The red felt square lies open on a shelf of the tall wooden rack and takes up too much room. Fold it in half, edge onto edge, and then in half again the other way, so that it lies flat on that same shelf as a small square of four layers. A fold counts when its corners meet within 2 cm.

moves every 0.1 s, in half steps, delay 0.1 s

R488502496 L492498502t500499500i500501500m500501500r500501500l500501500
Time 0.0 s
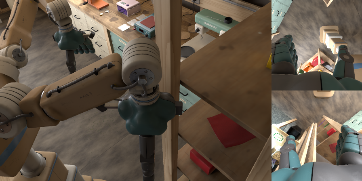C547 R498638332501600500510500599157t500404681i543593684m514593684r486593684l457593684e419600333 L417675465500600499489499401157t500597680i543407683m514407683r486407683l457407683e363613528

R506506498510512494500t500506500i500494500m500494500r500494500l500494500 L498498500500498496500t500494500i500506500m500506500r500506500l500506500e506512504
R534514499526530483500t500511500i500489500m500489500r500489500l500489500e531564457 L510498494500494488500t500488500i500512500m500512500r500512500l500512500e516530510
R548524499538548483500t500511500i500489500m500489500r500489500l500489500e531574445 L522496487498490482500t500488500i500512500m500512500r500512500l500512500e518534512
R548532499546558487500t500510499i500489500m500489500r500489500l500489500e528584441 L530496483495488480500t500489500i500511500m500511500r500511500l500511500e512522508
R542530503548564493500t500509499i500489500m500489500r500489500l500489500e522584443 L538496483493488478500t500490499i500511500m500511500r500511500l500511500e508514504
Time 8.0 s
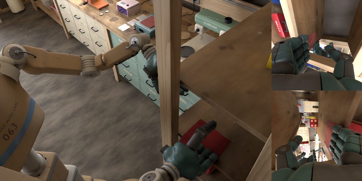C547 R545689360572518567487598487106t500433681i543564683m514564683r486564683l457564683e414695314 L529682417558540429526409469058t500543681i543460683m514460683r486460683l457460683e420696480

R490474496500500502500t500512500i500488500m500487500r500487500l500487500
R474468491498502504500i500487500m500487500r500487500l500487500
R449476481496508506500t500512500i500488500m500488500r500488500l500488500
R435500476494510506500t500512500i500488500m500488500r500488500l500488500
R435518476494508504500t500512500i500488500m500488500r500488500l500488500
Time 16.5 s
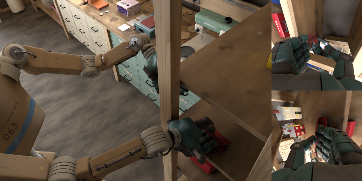C547 R550697373574553542454585474000t500487682i543508684m514508684r486508684l457508684e421686332 L529682417558540429526409469058t500543681i543460683m514460683r486460683l457460683e420696480

hold
hold
hold
hold
hold
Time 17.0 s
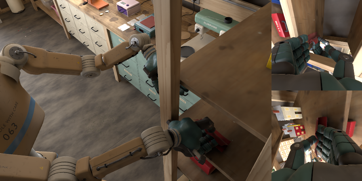C547 R550697373574553542454585474000t500487682i543508684m514508684r486508684l457508684e421686332 L529682417558540429526409469058t500543681i543460683m514460683r486460683l457460683e420696480

hold
hold
hold
hold
hold
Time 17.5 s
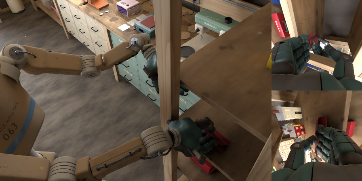C547 R550697373574553542454585474000t500487682i543508684m514508684r486508684l457508684e421686332 L529682417558540429526409469058t500543681i543460683m514460683r486460683l457460683e420696480

hold
hold
hold
hold
hold
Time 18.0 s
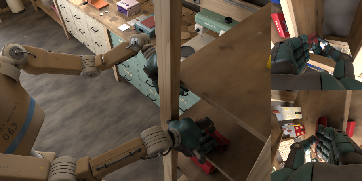C547 R550697373574553542454585474000t500487682i543508684m514508684r486508684l457508684e421686332 L529682417558540429526409469058t500543681i543460683m514460683r486460683l457460683e420696480

hold
hold
hold
hold
hold
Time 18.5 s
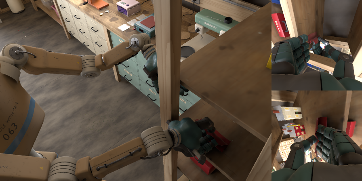C547 R550697373574553542454585474000t500487682i543508684m514508684r486508684l457508684e421686332 L529682417558540429526409469058t500543681i543460683m514460683r486460683l457460683e420696480

hold
hold
hold
hold
hold
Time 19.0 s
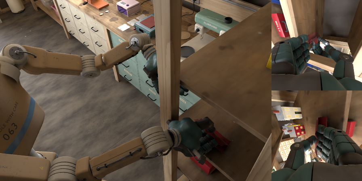C547 R550697373574553542454585474000t500487682i543508684m514508684r486508684l457508684e421686332 L529682417558540429526409469058t500543681i543460683m514460683r486460683l457460683e420696480

hold
hold
hold
hold
hold
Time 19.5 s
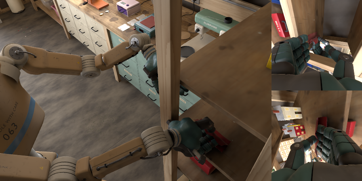C547 R550697373574553542454585474000t500487682i543508684m514508684r486508684l457508684e421686332 L529682417558540429526409469058t500543681i543460683m514460683r486460683l457460683e420696480

hold
hold
hold
hold
hold
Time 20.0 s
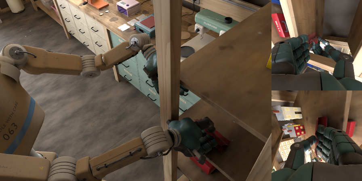C547 R550697373574553542454585474000t500487682i543508684m514508684r486508684l457508684e421686332 L529682417558540429526409469058t500543681i543460683m514460683r486460683l457460683e420696480

hold
hold
R494494498502494498500
R496490498504488494500t500504497i500502499m500502499r500502499l500502499
R496490496506484494500t500486499i500512499m500512499r500512499l500512499
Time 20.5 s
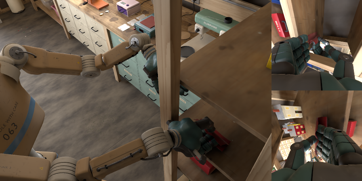C547 R550696374573552545456586473000t500487682i543508684m514508684r486508684l457508684e421685331 L529682417558540429526409469058t500543681i543460683m514460683r486460683l457460683e420696480

R496490498506484494500t500475499i500528500m500528500r500528500l500528500
R496488498504486492500i500524500m500524500r500524500l500524500
R494490498504486494500t500476500
R492496500i500511499m500511499r500511499l500511499
R492500498502498498500
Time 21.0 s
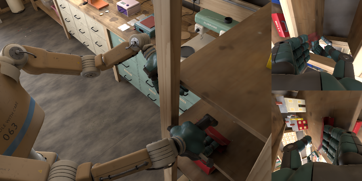C547 R550695373569546556464589471044t500464681i543533684m514533684r486533684l457533684e422683327 L529682417558540429526409469058t500543681i543460683m514460683r486460683l457460683e420696480

hold
Rr500503500
Ri500502500m500502500
Rr500502500
R494496498i500502500l500501500
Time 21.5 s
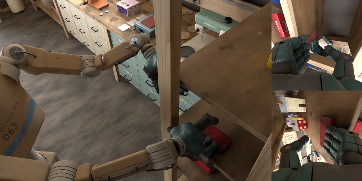C547 R550695374569545556465589472056t500457681i543539683m514539683r486539683l457539683e422683327 L529682417558540429526409469058t500543681i543460683m514460683r486460683l457460683e420696480

R494484498r500502500
R490468496m500502500
R480458487m500501500
R465460475r500500501
R447472459502500498500i500500501r500500501
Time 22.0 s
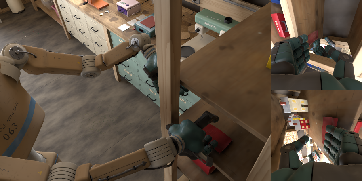C547 R548689372569545556465589472058t500457681i543540683m514540683r486540683l457540683e422683325 L529682417558540429526409469058t500543681i543460683m514460683r486460683l457460683e420696480

R433482448i500499500r500499500
R428490444504500498500i500499500r500499500
R433490448504498496500
R447494457
R463494471
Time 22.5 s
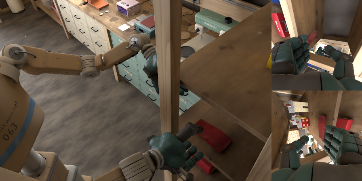C547 R530686357571543556467591473058t500457681i543540683m514540683r486540683l457540683e411699312 L529682417557540429525409469058t500543681i543460683m514460683r486460683l457460683e420696480

R480494487
hold
hold
hold
hold
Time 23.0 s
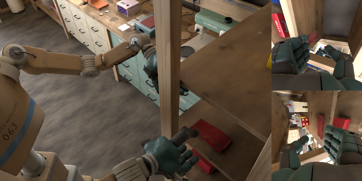C547 R528686356570543557467590473058t500457681i543540683m514540683r486540683l457540683e409700311 L529682417558540429526409469058t500543681i543460683m514460683r486460683l457460683e420696480

hold
L506500482
L519504463502500500500
L532506443
R496498496 L542508429502498502500
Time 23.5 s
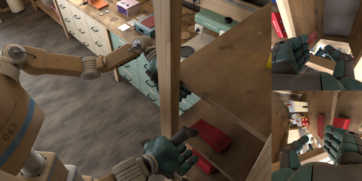C547 R528686356570543557467591473058t500457681i543540683m514540683r486540683l457540683e410700310 L534683410557541429525409468058t500543681i543460683m514460683r486460683l457460683e424695472

L546510423
L544510421504498502500
L544512423
R496494500 L544510423502496500500
L544510425502496502500
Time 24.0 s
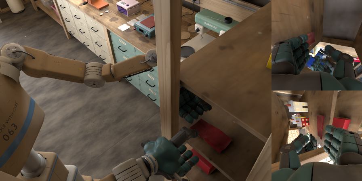C547 R528686355570543557467591473058t500457681i543540683m514540683r486540683l457540683e409700310 L548688389557544430528410466058t500543681i543460683m514460683r486460683l457460683e433687452

L542512427
L529520445502498500500
L515528466
L504528488
L494524500
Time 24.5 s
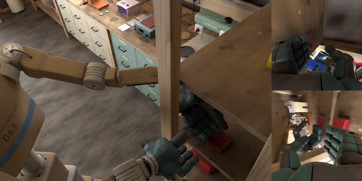C547 R528686355570542557467591473058t500457681i543540683m514540683r486540683l457540683e409700310 L556694375557545431529411465058t500543681i543460683m514460683r486460683l457460683e437677441

L490514506500498500500
hold
hold
L492500502
L490500504
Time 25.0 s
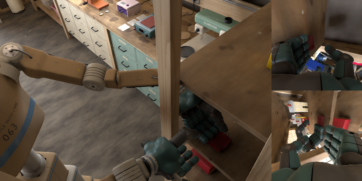C547 R528686355570542557467591473058t500457681i543540683m514540683r486540683l457540683e409700310 L556697375557545432529411465058t500543681i543460683m514460683r486460683l457460683e437677440

L484500514500500500500
L477502527
L471502541
L467502549
L465502551498502500500m500499500r500499500
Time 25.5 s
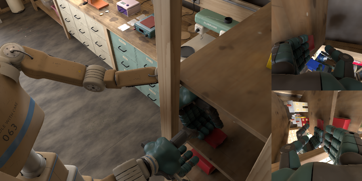C547 R528686355570542557467591473058t500457681i543540683m514540683r486540683l457540683e409700310 L553697381558546432529411465057t500543681i543461683m514461683r486461683l457461683e435683444

L465502551500504500500
L465502549
L467502549m500498500r500498500
L471502541498502500500
L477502533
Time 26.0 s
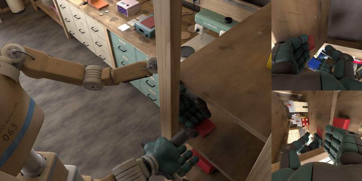C547 R528686355570542557467591473058t500457681i543540683m514540683r486540683l457540683e409700310 L544697394557546431529411464057t500543681i543461683m514461683r486461683l457461683e429693456

L484502518
L492502508500502500500m500497501
Lr500497501
hold
hold
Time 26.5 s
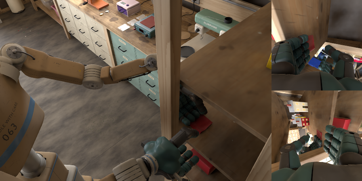C547 R528686355570542557467591473058t500457681i543540683m514540683r486540683l457540683e410700310 L543697396556546431528411464057t500543681i543461683m514461683r486461683l457461683e428694458

hold
L496488504t500497500i500503500m500501500r500501500l500503500
L494474506t500495500i500505500m500505500r500505500l500505500
L482468516496500496500t500495500
L469472529492500494500t500495500i500505500m500505500r500505500l500505500
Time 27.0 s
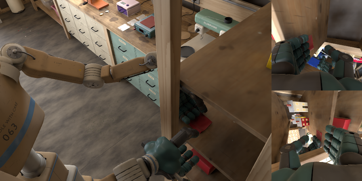C547 R529686355570543557467591473058t500457681i543540683m514540683r486540683l457540683e410700310 L542693398556545430528410465051t500541681i543464684m514464684r486464684l457464684e428694460

L457486545490500492500t500494499i500502500m500502500r500502500l500502500
L449492553488500488500t500497500
L446498557486502488500t500495499i500502500m500502500r500502500l500502500
L449502555486502488500t500499500i500501500m500501500r500501500l500501500
L457520547488500490500
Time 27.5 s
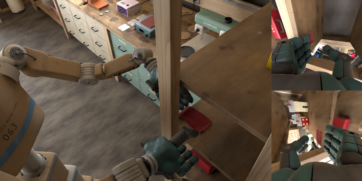C547 R528686356570542557467591473058t500457681i543540683m514540683r486540683l457540683e409700310 L531692411560533427520406474044t500536680i543467683m514467683r486467683l457467683e418703473

L465540537490500492500t500501500
L478560519
R496498496 L492570504
L506562488
L513544476
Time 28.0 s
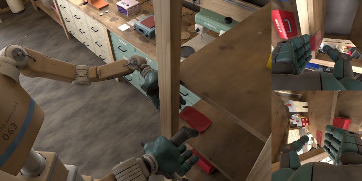C547 R528686356570543557467591473058t500457681i543540683m514540683r486540683l457540683e410700310 L525706418561526425516403480044t500536680i543467683m514467683r486467683l457467683e406712480

L517518472
L517500474
L508494484
hold
L496496500
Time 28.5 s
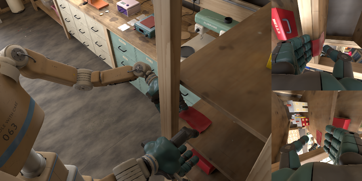C547 R528686356570543557467591473058t500457681i543540683m514540683r486540683l457540683e409700310 L530711412561526425516403480044t500536680i543467683m514467683r486467683l457467683e408712473

hold
Lt500498500i500503500m500503500r500503500l500503500
L498496496t500495500i500505500m500505500r500505500l500505500
L498498494
L498494496t500495500i500505500m500505500r500505500l500505500
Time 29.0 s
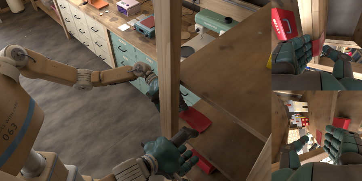C547 R528686356570543557467591473058t500457681i543540683m514540683r486540683l457540683e409700310 L530711412561526425516403480037t500534680i543471683m514471683r486471683l457471683e409712473

L494488498t500495500i500505500m500505500r500505500l500505500
L492484500t500496500i500505500m500505500r500505500l500505500
L492486504t500496500i500505500m500505500r500505500l500505500
L494484504t500496500i500505500m500505500r500505500l500505500
L494484502t500496500i500505500m500505500r500505500l500505500
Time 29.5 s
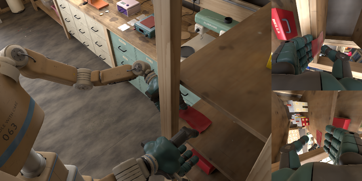C547 R528686356570542557467591473058t500457681i543540683m514540683r486540683l457540683e409700310 L529708413561526425516403480025t500528680i543478683m514478683r486478683l457478683e409712474

L494484500t500496500i500505500m500505500r500505500l500505500
L494486498t500496500i500505500m500505500r500505500l500505500
L496488498t500496500i500505500m500505500r500505500l500505500
L496488498t500496500i500505500m500505500r500505500l500505500
L496488498t500496500i500505500m500505500r500505500l500505500
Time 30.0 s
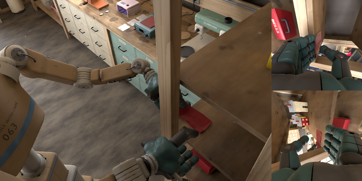C547 R528686356570543557467591473058t500457681i543540683m514540683r486540683l457540683e409700310 L529706413561526425516403480013t500524680i543485683m514485683r486485683l457485683e409711475

L496488496t500496500i500505500m500505500r500505500l500505500
L500482494502500502500t500496500i500505500m500505500r500505500l500505500
L504474488506500506500t500496500i500505500m500505500r500505500l500505500
L508468482510500508500t500496500i500505500m500505500r500505500l500505500
L511468476512500508500t500496500i500505500m500505500r500505500l500505500
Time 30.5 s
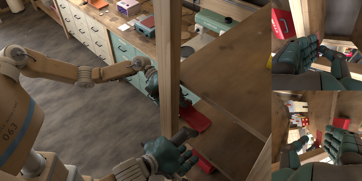C547 R528686356570543557467591473058t500457681i543540683m514540683r486540683l457540683e409700310 L530701411560531426520405476002t500519680i543492683m514492683r486492683l457492683e413708474

L515472472512500508500t500496500i500505500m500505500r500505500l500505500
R496496498 L515476470510500510500t500496500
L517482470510500510500t500496500
L517486472510500508500t500497499
L515492474510500508500t500494497i500504498m500504498r500504498l500504498
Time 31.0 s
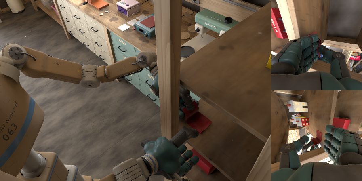C547 R528686356570542557467591473058t500457681i543540683m514540683r486540683l457540683e409700310 L536697403556543430527410466000t500517681i543495684m514495684r486495684l457495684e423700465

L515498476510498508500t500490496i500505498m500505498r500505498l500505498
L515502476508498506500
L513504474508500504500i500505498m500505498r500505498l500505498
L513504478506500504500
L511500480504500504500
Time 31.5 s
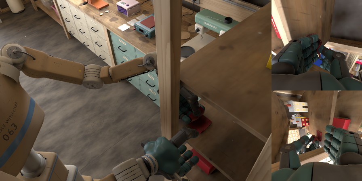C547 R528686355570542557467591473058t500457681i543540683m514540683r486540683l457540683e409700310 L541698396554552433532414460000t500517680i543495684m514495684r486495684l457495684e429693457

L506500488
hold
hold
hold
hold
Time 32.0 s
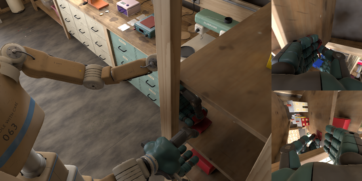C547 R528686355570542557467591473058t500457681i543540683m514540683r486540683l457540683e409700310 L542699395553553434533415459000t500517680i543495684m514495684r486495684l457495684e430692455

hold
L496496500
L494494502
hold
hold
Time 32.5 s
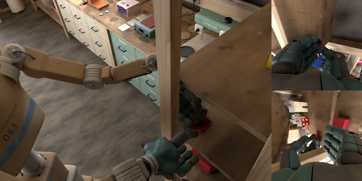C547 R528686355570542557467591473058t500457681i543540683m514540683r486540683l457540683e409700310 L542699395553553434533415459000t500517680i543495684m514495684r486495684l457495684e430692456

hold
hold
L498492496t500493497i500501499m500501499r500501499l500501499
L500488494498500498500t500506499i500487500m500487500r500487500l500487500
L500486494t500521500i500475500m500475500r500475500l500475500
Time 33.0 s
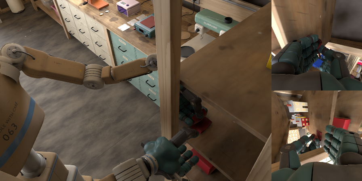C547 R528686355570542557467591473058t500457681i543540683m514540683r486540683l457540683e409700310 L543698395553552434533415459000t500517680i543493684m514493684r486493684l457493684e430691455

L498486496498500498500t500525500i500468500m500468500r500468500l500468500
L498486494498500496500t500523501i500477500m500477500r500477500l500477500
L498484496498500496500i500485499m500485499r500485499l500485499
L498476498496500498500t500508500
L498468496494500496500
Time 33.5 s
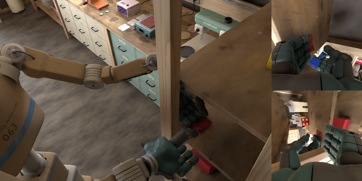C547 R528686355570542557467591473058t500457681i543540683m514540683r486540683l457540683e409700310 L543695394554550433531413461052t500540681i543462684m514462684r486462684l457462684e430691455

L506470482494500494500
L515480468494500494500
L521492457494500494500
L519504459494500496500
L511514474
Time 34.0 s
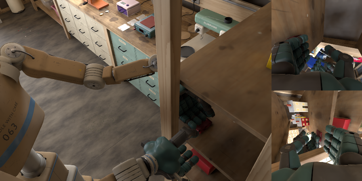C547 R528686355570542557467591473058t500457681i543540683m514540683r486540683l457540683e409700310 L549691386556543429527410467057t500543681i543460683m514460683r486460683l457460683e433687450

L502522488
L496524498500498498500
L494522502
L494512502
hold
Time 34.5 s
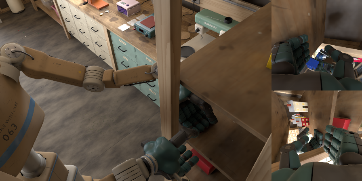C547 R528686355570542557467591473058t500457681i543540683m514540683r486540683l457540683e409700310 L550696384557542430526409467056t500543681i543461683m514461683r486461683l457461683e432688448

hold
L494490500
L492476504i500498501m500498501r500498501
L486462516
L475456533i500499500m500499500r500499500
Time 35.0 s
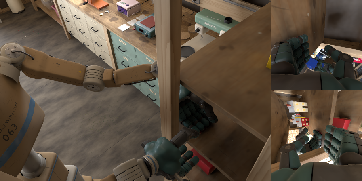C547 R529686355570542557467591473058t500457681i543540683m514540683r486540683l457540683e409700310 L550694385557543430527410467057t500543681i543460683m514460683r486460683l457460683e432688449

L461466553498500498500
L452480569496502498500
L450488577496502498500
L450488577
L450488575498502498500
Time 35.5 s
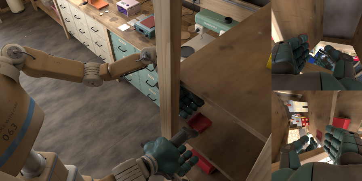C547 R528686356570542557467591473058t500457681i543540683m514540683r486540683l457540683e409700310 L538687404558540429525409468058t500543681i543460683m514460683r486460683l457460683e425696466

L452486573496502498500
L452486573
L454486569498500498500
L463488555
L473490539
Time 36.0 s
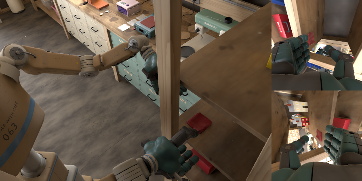C547 R528686356570542557467591473058t500457681i543540683m514540683r486540683l457540683e409700310 L526684423559538429524408470058t500543681i543460683m514460683r486460683l457460683e415698486

L486492518
L494496502
hold
hold
hold
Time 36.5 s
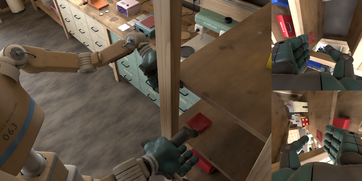C547 R528686355570543557467591473058t500457681i543540683m514540683r486540683l457540683e409700310 L525684425558538428524408471058t500543681i543460683m514460683r486460683l457460683e414698489

hold
L496496500
hold
hold
hold
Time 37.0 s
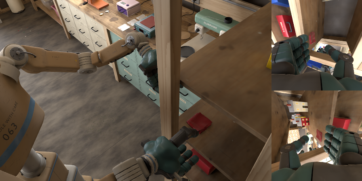C547 R528686356570543557467591473058t500457681i543540683m514540683r486540683l457540683e409700310 L525684426558538428524407470058t500543681i543460683m514460683r486460683l457460683e414698489

hold
hold
hold
hold
hold
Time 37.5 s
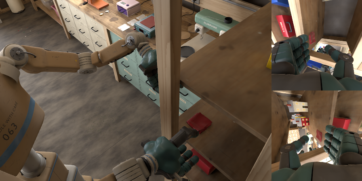C547 R528686356570543557467591473058t500457681i543540683m514540683r486540683l457540683e409700310 L525684425558538428524407470058t500543681i543460683m514460683r486460683l457460683e414698489

hold
hold
hold
hold
hold
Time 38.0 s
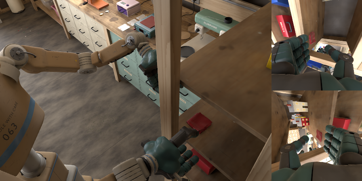C547 R528686356570543557467591473058t500457681i543540683m514540683r486540683l457540683e409700310 L525684425558538428524408470058t500543681i543460683m514460683r486460683l457460683e414698489

done
